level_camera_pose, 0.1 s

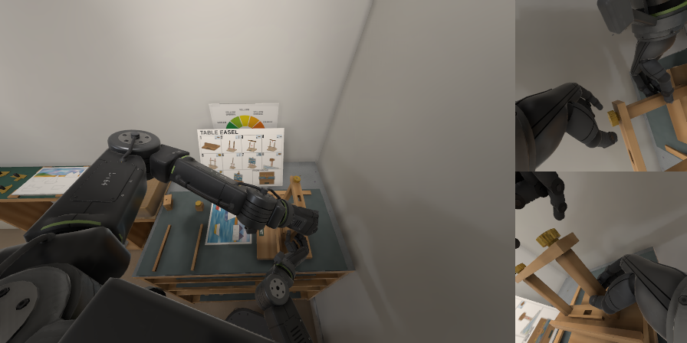R 123 569 251, -5 24 97, 98 20 0, 15, tips 13 24 104, 18 51 105, 4 52 105, -10 52 102, -23 48 92. L 137 448 247, 41 62 67, -77 -16 61, 29, tips 13 -11 104, 13 -68 105, 6 -36 62, -8 -33 56, -18 -33 50. Base. Head 17 46. Camera 722, 0 72 69, 100 0 0
R531642313495524597598520500015t500500500i500500500m500500500r500500500l500500500 L534612312541562567423484561029t500500500i500500500m500500500r500500500l500500500 B500500500 E500500

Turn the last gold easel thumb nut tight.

R531642313495524597598520500000t502522493i499487495m500494497r500498499 L535615313542560568422485561029i500499500m500500499
